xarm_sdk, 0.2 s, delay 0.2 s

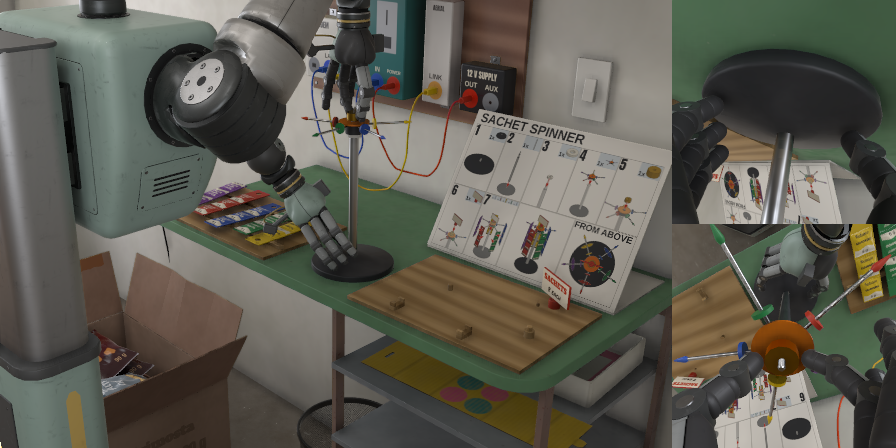R 547 -3 312, 0 -3 -100, 37 93 -2, 31, tips 0 -26 145, 23 78 145, 0 22 146, -23 77 145. L 528 12 37, 37 -49 -79, 71 70 -11, 95, tips 0 57 145, 23 -56 146, 0 -55 147, -23 -55 147. Base. Camera -553 -1020 682, 67 65 -37, 70 -72 0
right.set_servo_cartesian([547.1, -3.4, 311.5, -178.6, 0.8, 158.6])
right.set_gripper_position(208)
right.move_thumb(0.0, -26.4, 144.9)
right.move_index(23.0, 77.9, 145.2)
right.move_middle(0.0, 22.1, 145.6)
right.move_ring(-23.0, 77.3, 145.4)
left.set_servo_cartesian([528.4, 11.6, 37.0, -172.3, 37.4, 139.4])
left.set_gripper_position(639)
left.move_thumb(0.0, 57.2, 144.8)
left.move_index(23.0, -56.0, 146.5)
left.move_middle(0.0, -55.3, 147.1)
left.move_ring(-23.0, -55.3, 147.1)
base.move(0.0, 0.0, 0.0)

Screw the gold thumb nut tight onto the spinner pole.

right.set_servo_cartesian([546.5, -3.4, 312.1, -178.8, -0.4, 212.7])
right.set_gripper_position(229)
right.move_thumb(0.0, -26.8, 144.9)
right.move_index(23.0, 99.5, 131.8)
right.move_middle(0.0, 25.2, 146.3)
right.move_ring(-23.0, 96.8, 133.0)
left.set_servo_cartesian([525.9, 13.0, 29.8, -170.5, 36.6, 140.5])
left.set_gripper_position(638)
left.move_thumb(0.0, 57.1, 145.6)
left.move_index(23.0, -56.1, 146.9)
left.move_middle(0.0, -55.6, 147.0)
left.move_ring(-23.0, -55.6, 147.0)
base.move(0.0, 0.2, 0.0)
